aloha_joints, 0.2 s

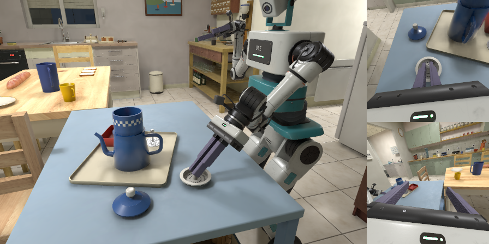R joints -8 48 93 143 -65 91 26, 287 -349 1202, 91 38 -19, 32 -90 -31, 128. L joints 35 -10 46 111 -7 -93 141, 544 451 868, 67 13 -73, 20 -98 0, 11. Torso joints 319. Camera 690 1012 1254, -18 -91 -38, -98 20 0
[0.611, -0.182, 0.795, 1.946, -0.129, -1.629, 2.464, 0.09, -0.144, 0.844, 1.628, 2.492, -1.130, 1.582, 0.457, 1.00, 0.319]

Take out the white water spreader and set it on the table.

[0.612, -0.182, 0.795, 1.946, -0.129, -1.630, 2.464, 0.23, -0.144, 0.844, 1.628, 2.492, -1.130, 1.582, 0.457, 1.00, 0.319]
